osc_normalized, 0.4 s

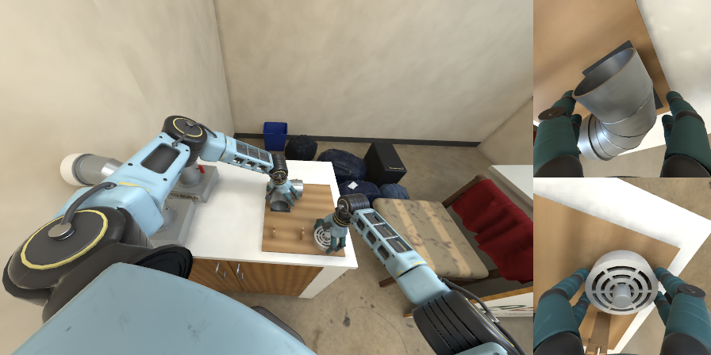R 486 -4 35, -10 8 -99, -67 -74 1, 86, tips 19 -51 132, 19 51 133, -19 51 133, -19 -51 133. L 558 235 69, 25 -2 -97, 7 100 -1, 112, tips 18 66 131, 19 -66 131, -19 -66 131, -19 66 131. Base. Head 32 48. Camera 122 43 713, 56 35 -75, 53 -85 0

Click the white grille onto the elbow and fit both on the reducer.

[-0.002, -0.001, 0.002, 0.005, -0.003, 0.002, -0.61, 0.000, 0.002, -0.002, 0.000, 0.010, -0.006, 0.000, 0.010, -0.006, 0.000, -0.013, -0.006, 0.009, -0.004, -0.028, 0.000, 0.000, 0.000, -1.00, 0.000, -0.012, 0.000, 0.000, 0.012, 0.000, 0.000, 0.013, 0.000, 0.000, -0.013, 0.000, 0.000, 0.000, 0.000, 0.000, 0.000]
